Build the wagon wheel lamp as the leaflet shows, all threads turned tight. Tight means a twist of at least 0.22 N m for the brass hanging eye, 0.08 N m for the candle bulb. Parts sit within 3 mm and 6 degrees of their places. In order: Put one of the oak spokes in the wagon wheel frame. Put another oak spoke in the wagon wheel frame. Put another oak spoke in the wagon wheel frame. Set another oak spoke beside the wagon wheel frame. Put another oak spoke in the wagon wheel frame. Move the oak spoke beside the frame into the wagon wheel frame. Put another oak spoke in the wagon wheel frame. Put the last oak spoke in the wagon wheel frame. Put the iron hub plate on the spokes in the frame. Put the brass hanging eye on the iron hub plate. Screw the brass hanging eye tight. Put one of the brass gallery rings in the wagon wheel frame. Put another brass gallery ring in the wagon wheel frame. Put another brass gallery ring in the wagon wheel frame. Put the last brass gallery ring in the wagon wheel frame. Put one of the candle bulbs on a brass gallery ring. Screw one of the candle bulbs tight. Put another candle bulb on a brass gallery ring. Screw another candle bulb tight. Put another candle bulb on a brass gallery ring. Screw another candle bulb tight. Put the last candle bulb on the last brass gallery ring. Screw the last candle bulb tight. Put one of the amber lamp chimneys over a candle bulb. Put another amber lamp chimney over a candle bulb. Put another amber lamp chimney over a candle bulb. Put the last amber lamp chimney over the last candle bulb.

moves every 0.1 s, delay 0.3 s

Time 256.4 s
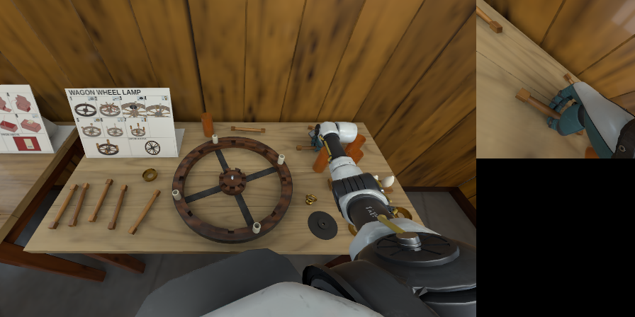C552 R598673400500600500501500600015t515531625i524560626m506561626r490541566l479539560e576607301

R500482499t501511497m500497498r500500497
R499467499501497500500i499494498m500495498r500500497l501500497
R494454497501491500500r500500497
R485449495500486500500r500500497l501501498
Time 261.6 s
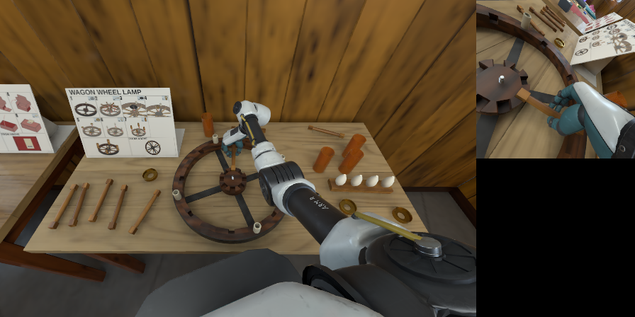C552 R501665383506600498400506502013t515532624i524560626m506560625r490543556l478542551e532605309

hold
hold
R499498499t501505498i499497499m500498499
Rt500499500i500499500m500499500
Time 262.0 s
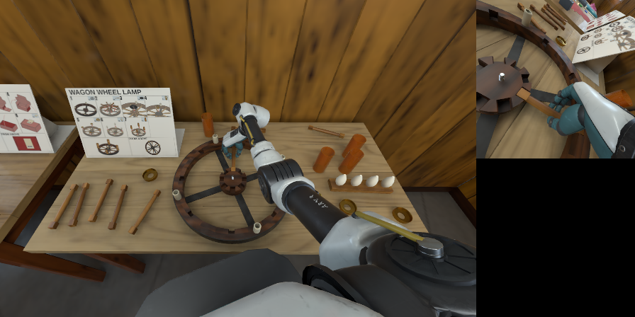C552 R501668383506600498400506502013t515532624i524560626m506560625r490543556l478542551e531604309

Rt500498500i500502500m500502500
Rt500496500i500505500m500505500
Rt500494500i500509500m500507500r500499502l500499501
Rt500496500i500507500r501497503l501498504
Ri500503500r500498506l500499503
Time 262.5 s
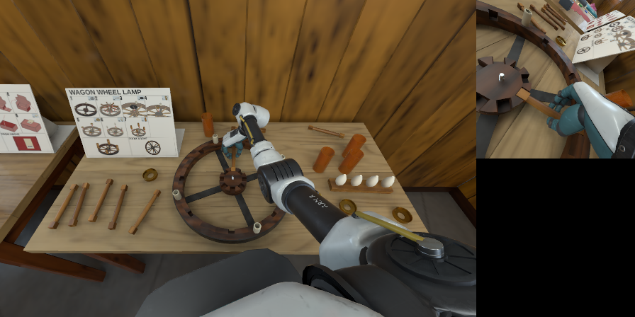C552 R501668383506600498400506502016t515530624i524561626m506561625r490543556l478542551e531604310

Rr500499504l501498505
Rr500500503l500500503
R500496499r500500502l500500503
R500491498r500500502l500500502
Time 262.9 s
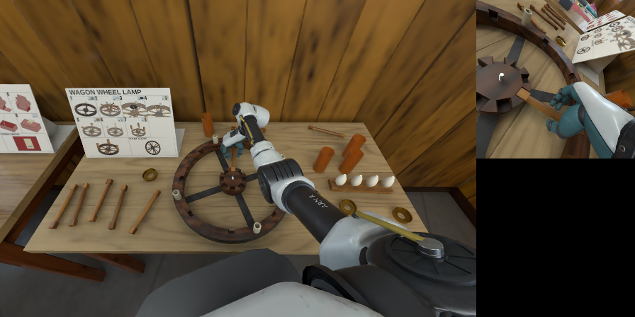C552 R501668383506600498400506502027t515525624i524568626m506568625r490540560l478541554e531604310

R500484498r500500502
R498480494501500501500r500500502l501500501
R495477488501499504500r500500502l501500501
R493480483501499505500r500500502
